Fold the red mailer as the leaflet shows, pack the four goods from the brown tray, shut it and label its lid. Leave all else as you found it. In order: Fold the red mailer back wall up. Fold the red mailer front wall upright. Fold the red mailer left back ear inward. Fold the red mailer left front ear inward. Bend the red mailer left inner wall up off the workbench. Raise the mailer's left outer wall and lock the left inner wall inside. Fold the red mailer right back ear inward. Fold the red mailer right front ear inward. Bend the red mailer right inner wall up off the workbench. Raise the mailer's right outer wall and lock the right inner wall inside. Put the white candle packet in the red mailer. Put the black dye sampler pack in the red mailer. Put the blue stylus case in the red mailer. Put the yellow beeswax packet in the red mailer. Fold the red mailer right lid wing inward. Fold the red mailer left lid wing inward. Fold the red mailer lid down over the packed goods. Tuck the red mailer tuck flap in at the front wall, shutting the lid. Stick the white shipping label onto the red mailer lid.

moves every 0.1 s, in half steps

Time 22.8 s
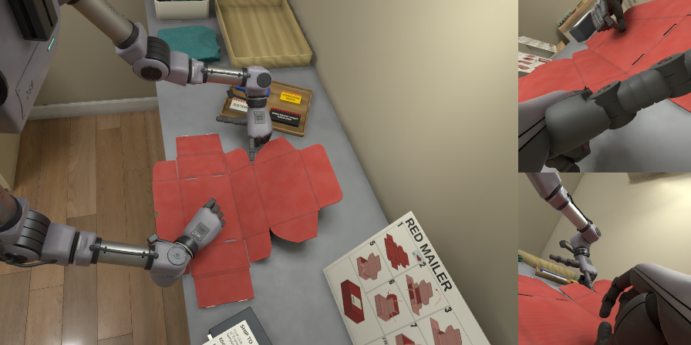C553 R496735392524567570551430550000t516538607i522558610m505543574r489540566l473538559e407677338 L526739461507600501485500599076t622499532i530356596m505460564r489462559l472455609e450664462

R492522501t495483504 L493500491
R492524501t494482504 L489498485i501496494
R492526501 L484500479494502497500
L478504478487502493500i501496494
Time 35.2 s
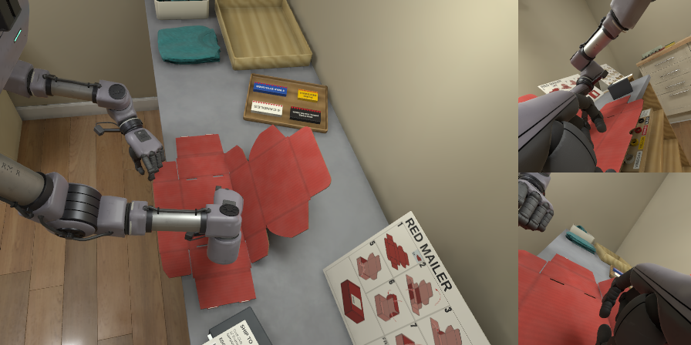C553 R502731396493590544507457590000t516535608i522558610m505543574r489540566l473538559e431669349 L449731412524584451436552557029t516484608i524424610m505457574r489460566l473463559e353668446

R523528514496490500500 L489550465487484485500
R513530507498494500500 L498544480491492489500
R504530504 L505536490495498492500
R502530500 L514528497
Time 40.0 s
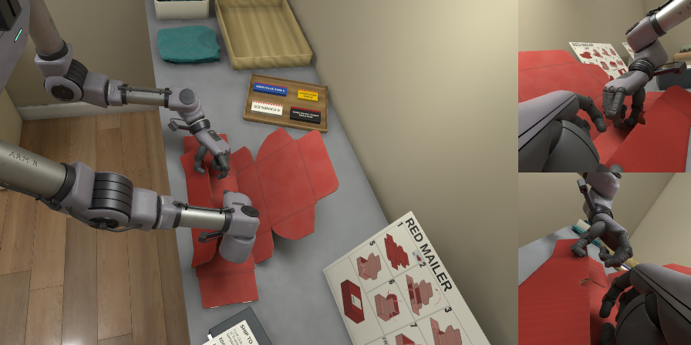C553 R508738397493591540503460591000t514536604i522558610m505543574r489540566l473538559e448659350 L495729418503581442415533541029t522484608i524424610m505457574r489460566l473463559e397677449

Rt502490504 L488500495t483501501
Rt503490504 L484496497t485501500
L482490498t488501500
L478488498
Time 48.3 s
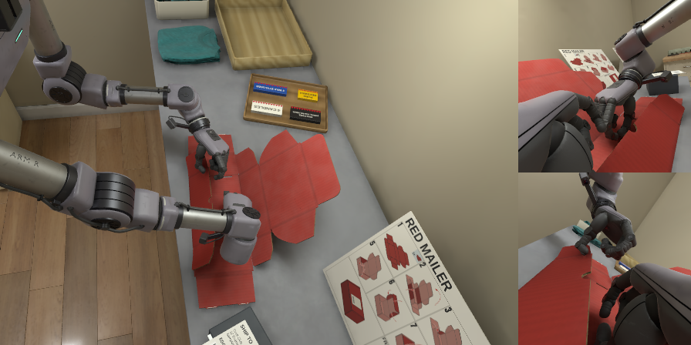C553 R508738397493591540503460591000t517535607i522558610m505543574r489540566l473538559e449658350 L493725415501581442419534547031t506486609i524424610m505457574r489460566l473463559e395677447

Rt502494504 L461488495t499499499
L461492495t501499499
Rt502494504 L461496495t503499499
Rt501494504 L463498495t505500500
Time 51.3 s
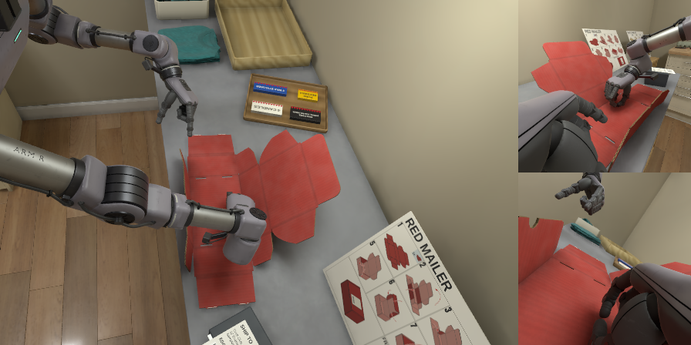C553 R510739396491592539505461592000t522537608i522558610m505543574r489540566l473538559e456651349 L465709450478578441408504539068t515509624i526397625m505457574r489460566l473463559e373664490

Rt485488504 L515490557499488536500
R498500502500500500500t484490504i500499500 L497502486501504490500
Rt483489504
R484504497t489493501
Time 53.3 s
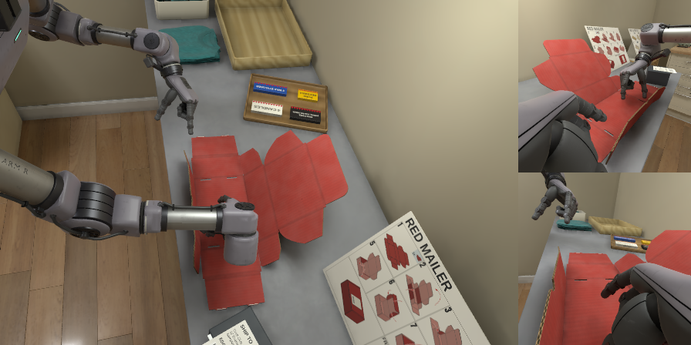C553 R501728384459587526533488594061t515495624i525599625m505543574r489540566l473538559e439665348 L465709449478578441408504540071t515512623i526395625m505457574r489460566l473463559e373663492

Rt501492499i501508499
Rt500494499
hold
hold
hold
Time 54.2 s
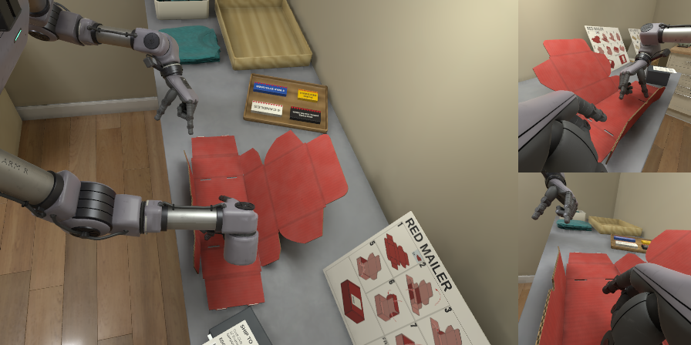C553 R501728384459587526533488594081t515487623i526606624m505562615r489545602l473537584e439665348 L465709449478578441408504540071t515512623i526395625m505457574r489460566l473463559e373663492

Rm500554521r495566533l488561532
Rm500527504
Rm500511499r498519499l494529496
Rr499507499l497512495
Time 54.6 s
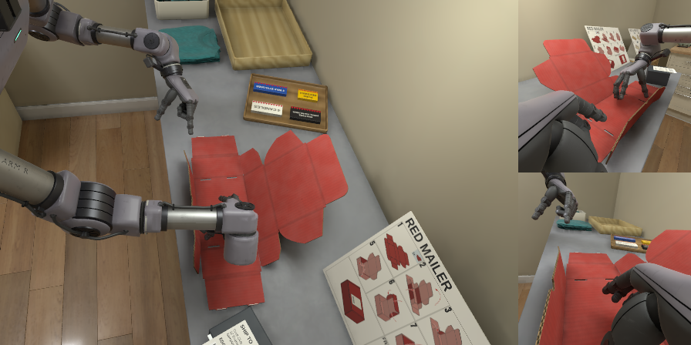C553 R501728384459587526533488594096t515488623i526604625m505604625r484603622l461597606e439665348 L465709449478578441408504540071t515512623i526395625m505457574r489460566l473463559e373663492

R498500498
R496500496l499504498 L498500498500502500500 B502499502
R489502493500502500500m500501500 L496500496 B504498506
R485500489500504500500 L495500494500504500500 B507497510
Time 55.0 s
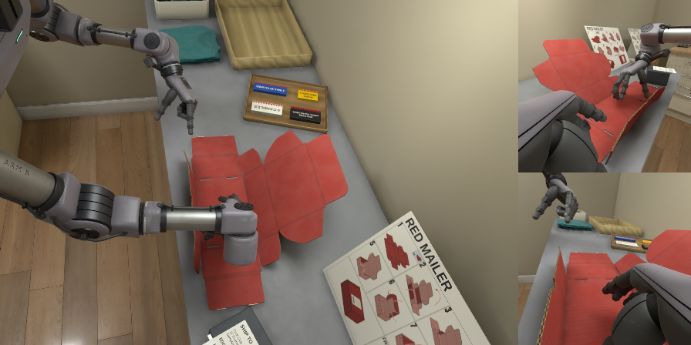C553 R500728384459587526533488594096t515488623i526604625m505606625r484607622l460602603e439666348 L465709449478578441408504540071t515512623i526395625m505457574r489460566l473463559e373663491

R479500486500506500500 L491500493500506500500 B509496512
R477500484500506500500 L491500491500506500500 B511495515
R474500482500506500500 L489500489500506500500 B513495517
R472500482500506502500 L489500489500506500500 B513495518
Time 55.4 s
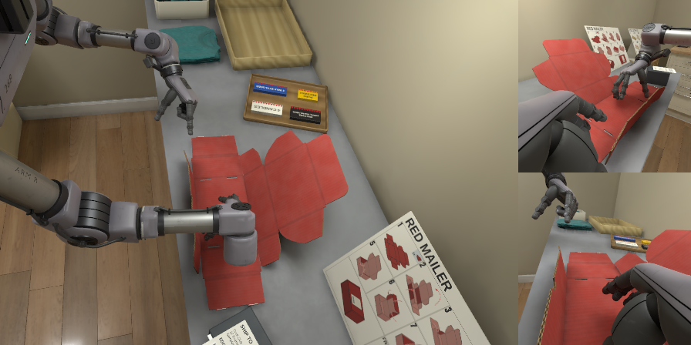C553 R501728384459588526533488594096t515488623i526604625m505606625r484607622l460602603e437670346 L465709449478578441408504539071t515512623i526395625m505457574r489460566l473463559e373664488

R470500483502508502500 L487500491500508500500 B513495518
R470502481500508500500 L487500489500508500500 B513494518
R470502481500506500500 L487500491500508500500 B513494517
R475500484500506500500 L491500491500506500500 B512495516
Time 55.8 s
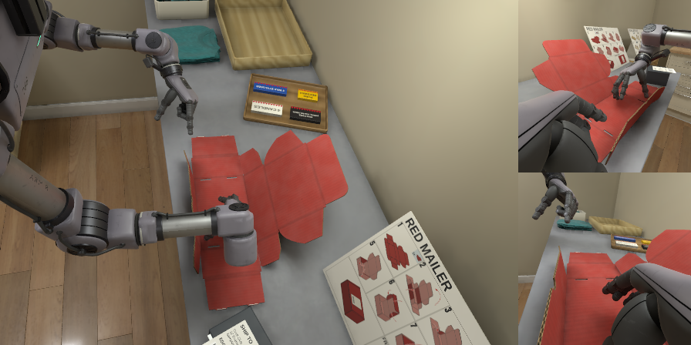C553 R500729384459587526533488594096t515488623i526604625m505606625r484607622l460602603e437674343 L465709449478578441408504540071t515512623i526395625m505457574r489460566l473463559e373664484

R479500486500506500500 L491500493500506500500 B510496514
R483500489 L492500495 B508497511
R487500491500502500500 L494500497500502500500 B506498508
R494500497 L498500498500502500500 B503499504
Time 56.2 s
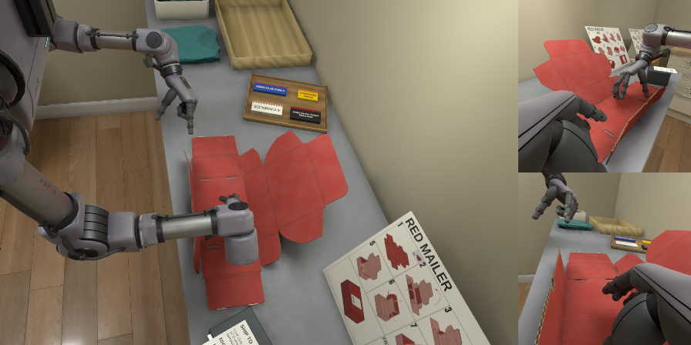C553 R501728384459588526533488594096t515488623i526604625m505606625r484607622l460602603e437675341 L465709449479578441408504539071t515512623i526395625m505457574r489460566l473463559e373664481

hold
hold
R500500500
hold
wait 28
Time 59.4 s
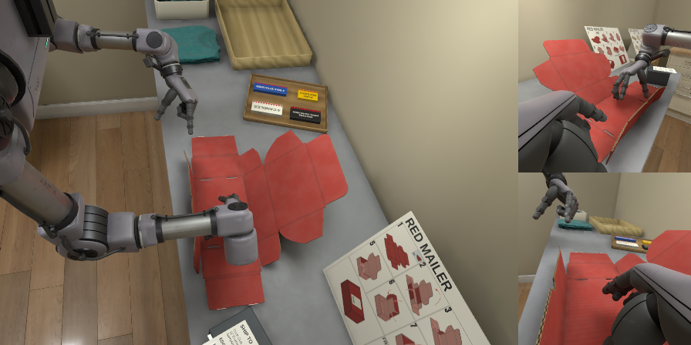C553 R501729384459588526532488594096t515488623i526604625m505606625r484607622l460602603e437675341 L465709449478578441408504540071t515512623i526395625m505457574r489460566l473463559e374665481

R504512504 L519500512499494514500
R508522505 L540502525498488526500
R513526507498502500500 L555502527499486530500
R513526507 L556504525497486532500
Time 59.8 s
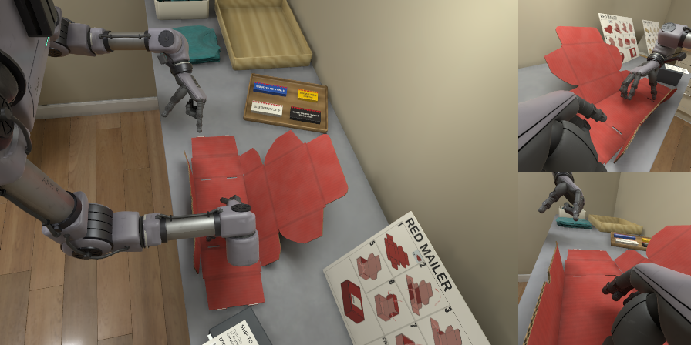C553 R502732385459588525533488594096t515488623i526604625m505606625r484607622l460602603e439675342 L472709453471573439406490533071t515512623i526395625m505457574r489460566l473463559e383668480

R511526507498500500500 L558504523497486532500
R511524507 L564504522497486530500
R508518503 L566510522497486530500
R502518500 L568518520497486530500
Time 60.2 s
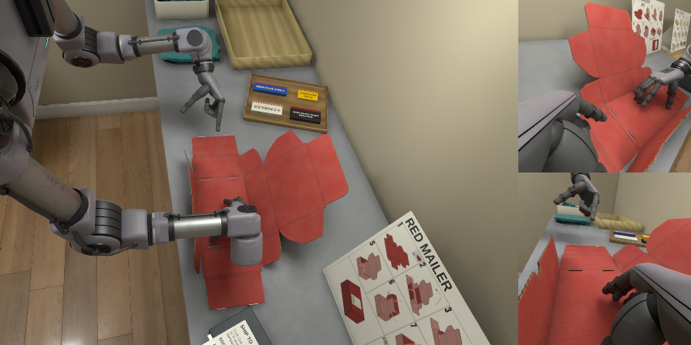C553 R504736386459588525533488594096t518486622i526604625m505606625r484607622l460602603e443674343 L484710457462564433408471525071t515512623i526395625m505457574r489460566l473463559e403671476

Rt496503501r500499500 L576530519497486530500
Rt494504501 L578542517497486530500
Rt493505501 L578548515494486529500
Rt492506501 L569546512496486524500
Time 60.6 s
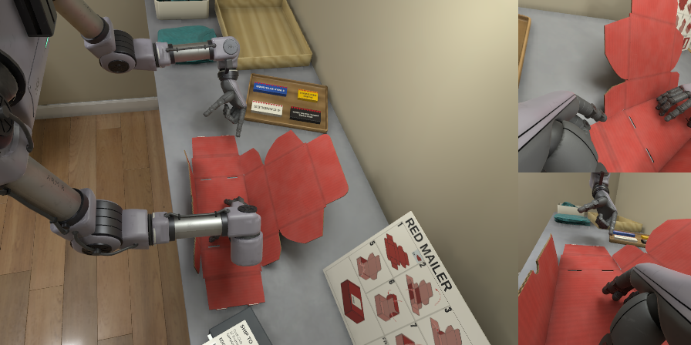C553 R505736387460588525532488594096t520485622i526604625m505606625r484607621l460602603e443674343 L500717461456551426415451517071t515512623i526395625m505457574r489460566l473463559e429667472

L545530508499492516500
Rt491507501
Rt490508502r500498501 L498504502
Rt489508502
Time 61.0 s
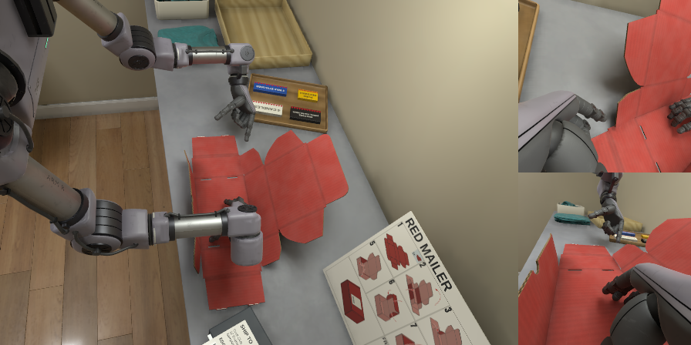C553 R505736387460588525533488594096t519485622i526604625m505606625r484608621l460602603e443674343 L507722462454545424419443514071t515512623i526395625m505457574r489460566l473463559e439663471

Rt489509501
Rt488509501r500497502
L502504498
Rt488510501r500496502 L511530489
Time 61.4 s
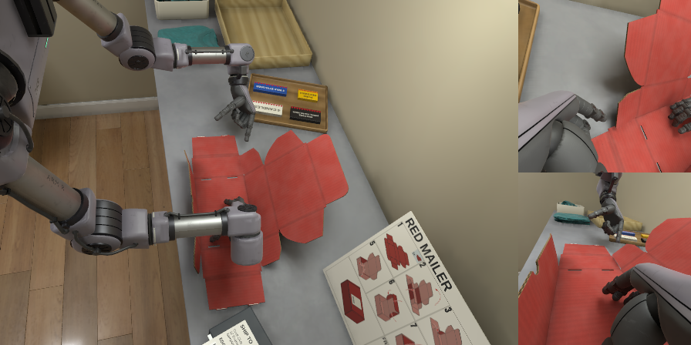C553 R505736387459588525533489594096t517486622i526604625m505606625r484608622l460602603e443674344 L508722462454546424419443514071t515512623i526395625m505457574r489460566l473463559e439663471

Rt488510501 L522554478
L523544462
Rt487508500r501495501 L514516453
Rt487507500r501495501 L498498456
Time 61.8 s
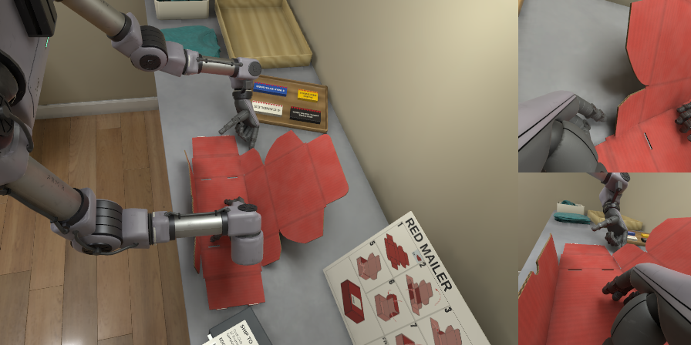C553 R505736386459588524533489594096t517487622i526604625m505606625r484608622l460602603e443674344 L512730454454546424419443514071t515512623i526395625m505457574r489460566l473463559e447659466

Rr501494501 L485488461
L471480470
Rt487507500r501493502 L464474477
L462474477
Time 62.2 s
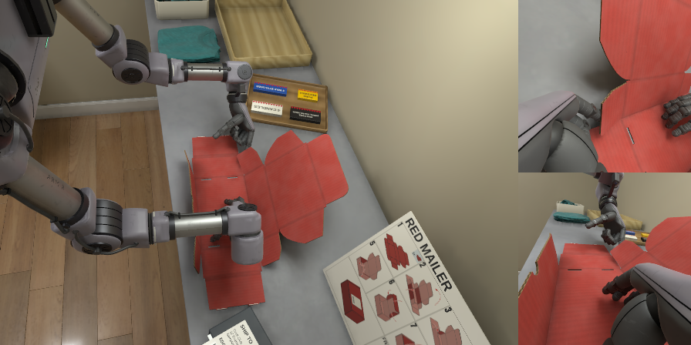C553 R505736386459588524533490594096t516487622i526604625m505606625r484608621l460602603e443674344 L506726447455547424419443513071t515512623i526395625m505457574r489460566l473463559e435668461

Rt486508500 L463476471
Rr501492502 L469478463498498500500
L476482458i500502501
Rr501492502 L488488453498498500500
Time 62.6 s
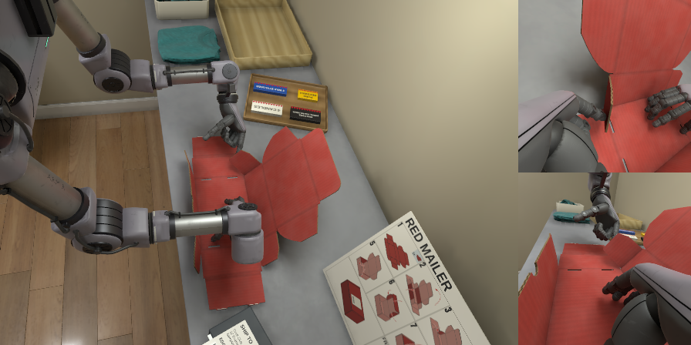C553 R505736387459588524533490594096t514487622i526604625m505606625r484607621l460602603e443674344 L500722440456546423419443512072t515512623i526394624m505457574r489460566l473463559e424673456

L496492450498496500500
L501500448
Rt489507500 L508508449500498500500
Rr501492503 L514514453500492500500
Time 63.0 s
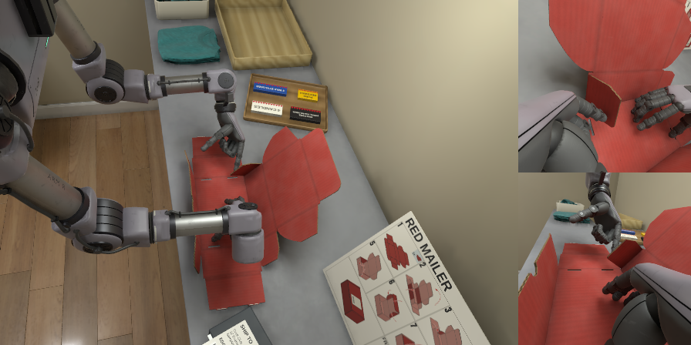C553 R505736387459588523533490594096t514487622i526604625m505606625r484607621l460602603e443673344 L500721429458546422418443510071t515512623i526396625m505457574r489460566l473463559e423674447

Rt490507500 L516518456500488500500
L510512473500492500500
L501502492
Rt490506500 L493496511500504500500
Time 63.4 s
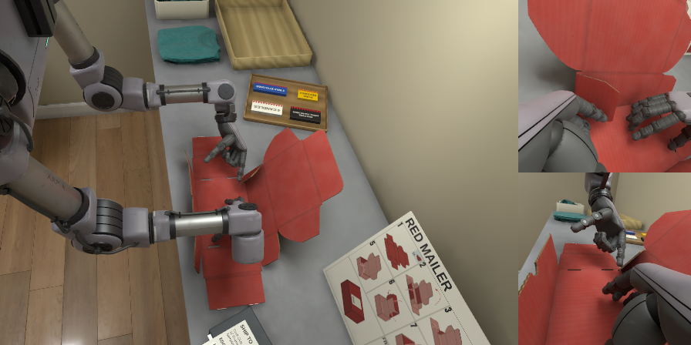C553 R505736387459588524533490594096t514488622i526604625m505606625r484607622l460602603e443674344 L503724423462546420418443506071t515512623i526396625m505457574r489460566l473463559e423674442

Rt491506500 L488490521500508502500i500499500
Rr501491502 L489488533500508500500
L489488539500506500500
L490492547500504500500i500498499
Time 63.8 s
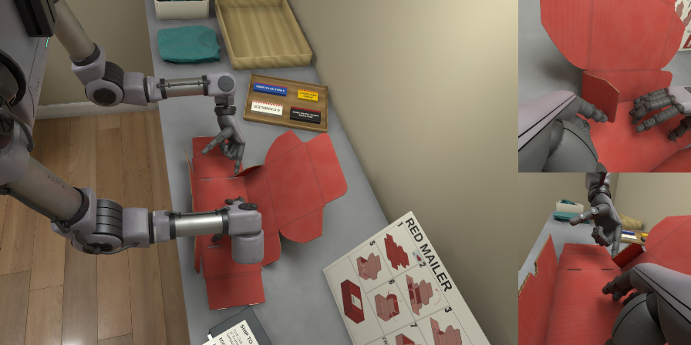C553 R505736387459588524533490594096t514487622i526604625m505606625r484607622l460602603e443674344 L500721429458546422418443510070t515512623i526397625m505457574r489460566l473463559e423674447

Rt491506500 L492494549498504500500
L496502551500504500500i500498499
Rt492506500 L502508548500506500500
Rr501492501 L505508530
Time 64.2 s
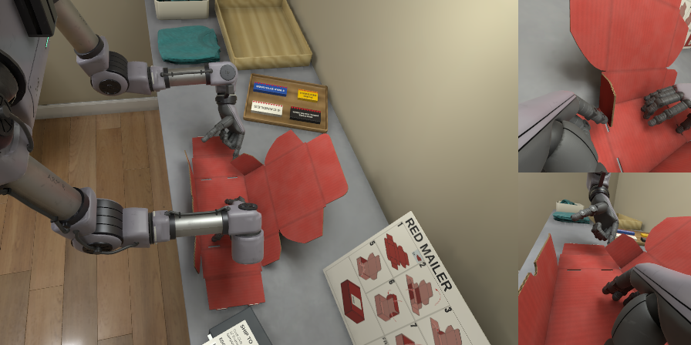C553 R505736387459588524533490594096t514487622i526604625m505606625r484606622l460602603e443674344 L500721439456546423419443512069t515512623i525399626m505457574r489460566l473463559e424673456

Rt492507501 L501504512
Rt492506500
Rt492507501r501492502
Rt492507501
hold
L500500498
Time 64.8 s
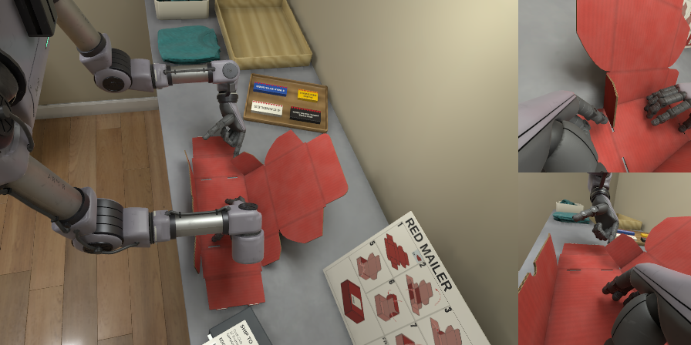C553 R505736387459588524533490594096t514486622i526604625m505606625r484606621l460602603e443673344 L500722441455546423419443513069t515512623i525399626m505457574r489460566l473463559e425672457

L500500496
Rt493507501 L500500498
hold
hold
Rr501493503
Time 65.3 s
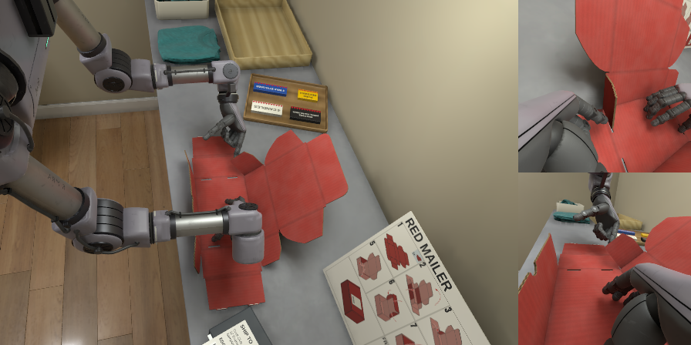C553 R505736387459588524533490594096t515487622i526604625m505606625r484606621l460602603e443673344 L500722441455546423419443513069t515512623i525399626m505457574r489460566l473463559e425672457

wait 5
Rr501493501
hold
hold
hold
hold
Rt493506500
hold
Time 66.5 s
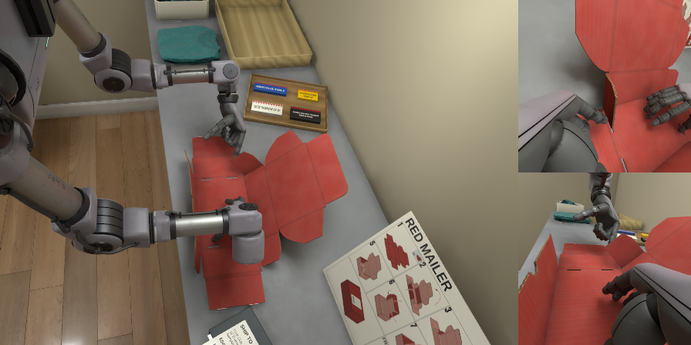C553 R505736387459588524533490594096t515487622i526604625m505606625r484606622l460602603e443673344 L500722441455546423419443513069t515512623i525399626m505457574r489460566l473463559e425672457

hold
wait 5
Rt494506501
L482504504500496500500
L447508515500488500500
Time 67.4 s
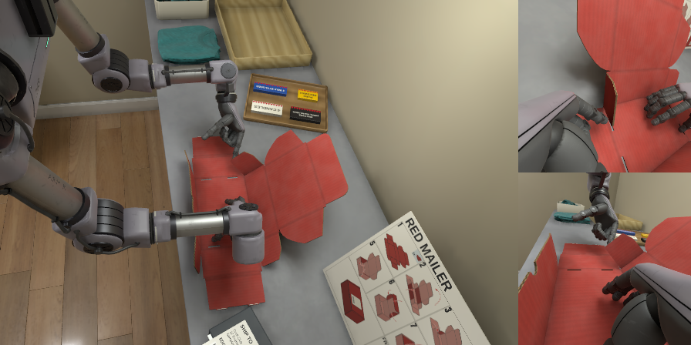C553 R505736387459588524532489594096t515487622i526604625m505606625r484606622l460602603e443673344 L498722442457546422419443511069t515512623i525399626m505457574r489460566l473463559e424673457

Rr501493502 L415514519502480500500
Rt493506501 L405514518502476498500
L411512510502476498500
L410514504502474498500
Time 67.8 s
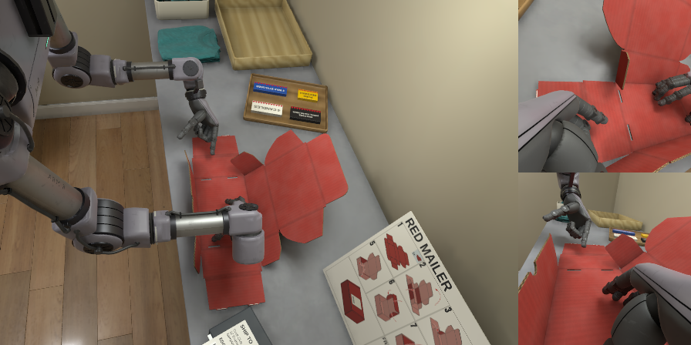C553 R505736387459588524532489594096t515487622i526604625m505606625r484606622l460602603e443673344 L482725445470548418417444498069t515512623i525399626m505457574r489460566l473463559e398676461

Rt493507501 L411514496502470498500
Rt493506501 L413512492502470498500
Rr501494502 L423510489502478500500
L432508484502488500500
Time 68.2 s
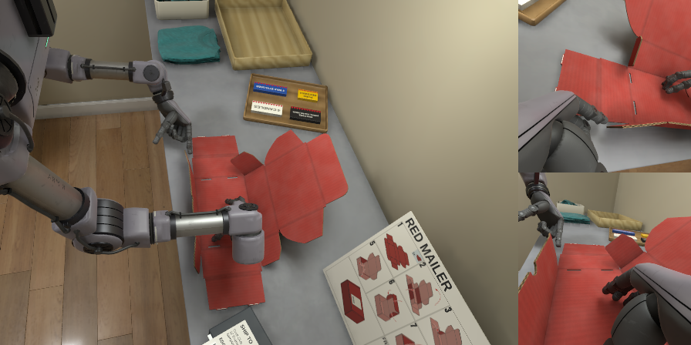C553 R505736387460588524533489594096t515487622i526604625m505606625r484606622l460602603e443673344 L462727443489550414419446479069t515512623i525399626m505457574r489460566l473463559e371671460

L452506476
L475504464
L501502462
L521500466
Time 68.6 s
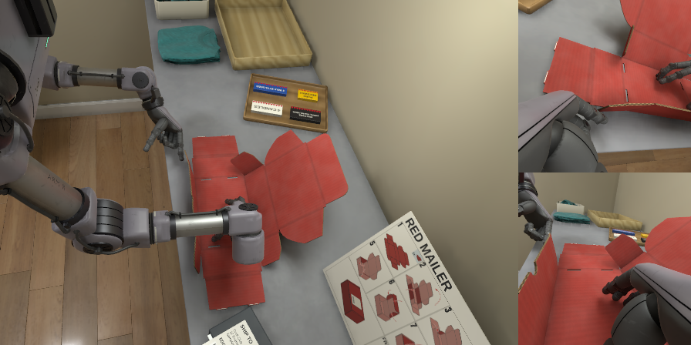C553 R505736387460588524533489594096t515488622i526604625m505606625r484606622l460602603e443673344 L459728436490550414419446478069t515512623i525399626m505457574r489460566l473463559e365670452

L536498481498504502500
Rr501494502 L546496496497508506500
L551496510497510506500
L553496511497512506500i501494498
